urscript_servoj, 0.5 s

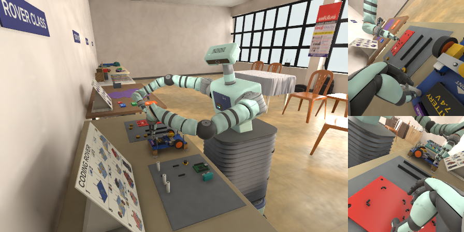R joints 101 70 -123 52 -49 106 43, 524 -411 36, -31 0 -95, -2 100 0, 39, tips 13 4 97, 13 74 97, 5 37 63. L joints 86 29 -52 72 114 -82 -13, 584 -40 74, 1 0 -100, -1 100 0, 9, tips 13 -27 104, 21 -48 105, 5 -48 105. Torso joints 137. Base. Camera 793 930 560, -31 -88 -35, -94 34 -1
servoj([1.7650, 1.2149, -2.1512, 0.9157, -0.8588, 1.8458, 0.7429]) # right
rq_move(133) # right
set_thumb([0.013, 0.004, 0.097]) # right
set_index([0.013, 0.074, 0.097]) # right
set_middle([0.005, 0.037, 0.063]) # right
servoj([1.5000, 0.5097, -0.9152, 1.2614, 1.9921, -1.4336, -0.2297]) # left
rq_move(228) # left
set_thumb([0.013, -0.027, 0.104]) # left
set_index([0.021, -0.048, 0.105]) # left
set_middle([0.005, -0.048, 0.105]) # left
set_torso([0.137])
set_base([0.000, 0.000, 0.0000])

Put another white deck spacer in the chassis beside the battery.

rq_move(134) # right
set_middle([0.005, 0.036, 0.062]) # right
servoj([1.5753, 0.5430, -0.8981, 1.2775, 2.0697, -1.5026, -0.1646]) # left
rq_move(177) # left
set_thumb([0.013, -0.023, 0.104]) # left
set_index([0.021, -0.055, 0.105]) # left
set_middle([0.005, -0.055, 0.105]) # left
set_base([0.000, 0.000, -0.0001])
